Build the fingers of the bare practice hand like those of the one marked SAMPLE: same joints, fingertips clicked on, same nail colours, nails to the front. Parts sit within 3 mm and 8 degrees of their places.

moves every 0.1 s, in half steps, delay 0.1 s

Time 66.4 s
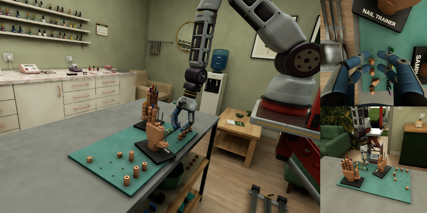C517 R529581437482598490415490552017t518483647i518516647m482516646r482484646e551426441

R500516500
R498508500
hold
R500502500
hold
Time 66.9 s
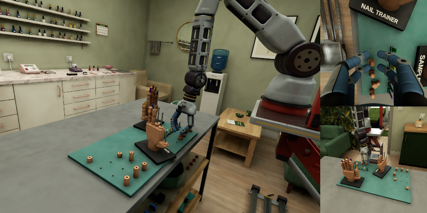C517 R529583437482598491415490552017t518483647i518516647m482516646r482484646e549428441

hold
hold
R502520500500502500500
R502536500500504500500t500502500i500498500m500499500r500501500
R500536502t500505500i500495500m500495500r500504500
R500520500i500495500
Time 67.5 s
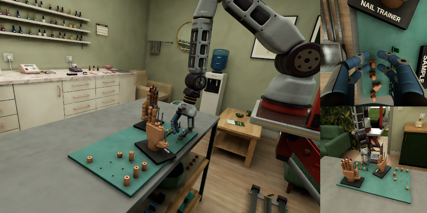C517 R530588437482598491416490553016t518484647i518516647m482516646r482484646e545433442

Rt500505500i500494500m500495500r500504500
Rt500505500i500494500m500501500r500499501
Rt500505500i500494500m500500499
Rt500505500i500494500
Rt500501499i500498499m500497499r500501500
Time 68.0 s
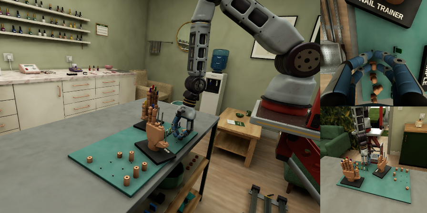C517 R530589437482598491416490553000t518492647i518507647m482514646r482487646e545433442

R500500500t500503498i500494496m500492498r500506498
R500496500t500502498i500496497m500494498r500504499
R500490500t500503498i500495497m500493497r500506498
R500482500t500502500i500497499m500495499r500504499
R493468495498496500500t500502500
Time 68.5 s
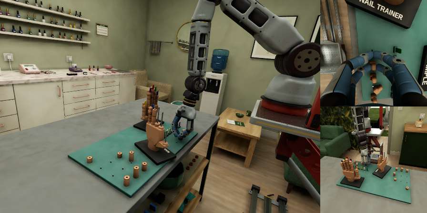C517 R530589437482598491416490553000t518493646i518506646m482513646r482487646e546433442

R482452486496488502500m500496499
R477444478498480502500t500502499
R477450478498476500500
R477456478498474500500
R478460480498470500500
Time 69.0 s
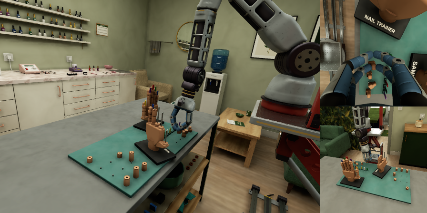C517 R525576433483598487409490541000t518493646i518506646m482512646r482487646e553421437

R479460478500468500500
R479462478500466500500
R479462478500464500500
R482462480500464500500
R482462480500464500500
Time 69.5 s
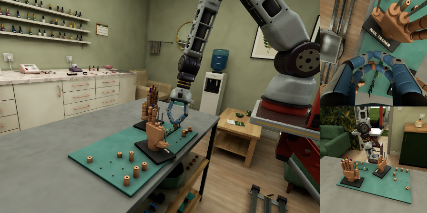C517 R520566427487598483401489513000t518493646i518506646m482512646r482487646e559415433

R482464480500462500500
R482466482500462500500
R480464482500464500500
R480464482500464500500
R480462482500464502500
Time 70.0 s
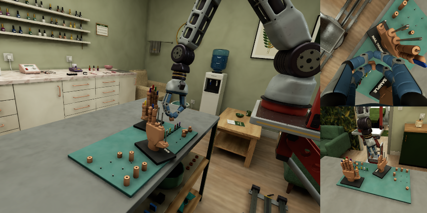C517 R515557422493598480402489482000t518493646i518506646m482512646r482487646e563411429

R480462482500464500500
R478460480500464500500
R473458479502464500500
R473456477500464500500
R473456475500468500500
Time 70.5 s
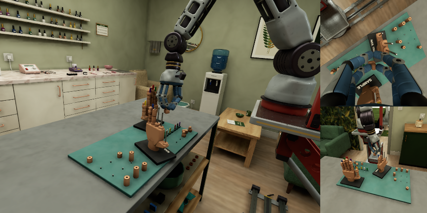C517 R510547417499598480413489452000t518493646i518506646m482512646r482487646e566408425

R476462481500478500500
R480470482500486500500
R485482490500494500500
R491490493
R496496496
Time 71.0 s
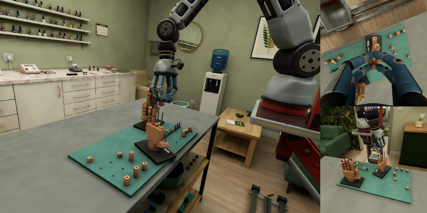C517 R505539413502598480421490439000t518493646i518506646m482512646r482487646e567407423

hold
hold
R500500500
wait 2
R496502496498498504500
R489504495495498509500
R483506492491498513500
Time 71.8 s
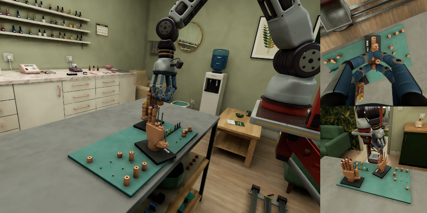C517 R504539412501598479422488439000t518493646i518506646m482512646r482487646e567407423

R481508490488500518500
R485508492492500515500
R492504497
R496506498498500502500
R498508500
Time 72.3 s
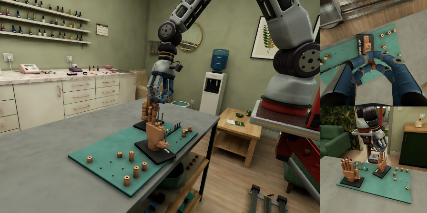C517 R501540410492596473424476440000t518493646i518506646m482512646r482487646e566408424

R500510500
R500506500
hold
R500504500
hold
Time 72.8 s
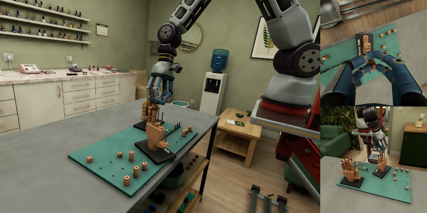C517 R500542410491596473424476440000t518493646i518506646m482512646r482488646e565408424

hold
hold
R500508500
R500514498
R500516498
R502516498
